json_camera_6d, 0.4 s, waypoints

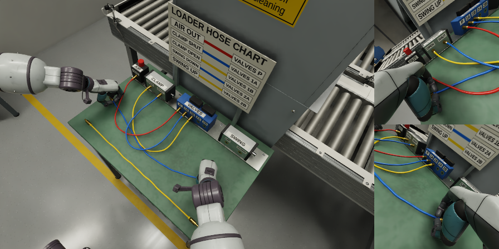R 64 224 901, -6 50 86, 30 -81 49, 0, tips 25 43 134, 28 65 136, 8 54 93. L -359 -110 1070, -5 51 86, -75 55 -37, 0, tips 24 -44 134, 28 -67 135, 8 -55 93. Base. Camera 1746, 6 -50 -86
{"right": {"position": [0.064, 0.224, 0.901], "rotation": [-0.951, -0.290, 0.107, 0.304, -0.814, 0.494], "gripper": 0.000, "thumb": [0.025, 0.043, 0.134], "index": [0.028, 0.065, 0.136], "middle": [0.008, 0.054, 0.093]}, "left": {"position": [-0.359, -0.110, 1.070], "rotation": [0.665, 0.661, -0.349, -0.745, 0.552, -0.373], "gripper": 0.000, "thumb": [0.024, -0.044, 0.134], "index": [0.028, -0.067, 0.135], "middle": [0.008, -0.055, 0.093]}, "base": [0.000, 0.000, 0.000]}

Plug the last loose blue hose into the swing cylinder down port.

{"right": {"position": [0.064, 0.226, 0.903], "rotation": [-0.951, -0.289, 0.108, 0.303, -0.814, 0.496], "gripper": 0.000, "thumb": [0.027, 0.064, 0.123], "index": [0.031, 0.047, 0.124], "middle": [0.008, 0.054, 0.087]}, "left": {"position": [-0.358, -0.108, 1.072], "rotation": [0.663, 0.663, -0.348, -0.746, 0.550, -0.375], "gripper": 0.000, "thumb": [0.027, -0.065, 0.122], "index": [0.032, -0.049, 0.124], "middle": [0.008, -0.054, 0.086]}, "base": [0.000, 0.000, 0.000]}
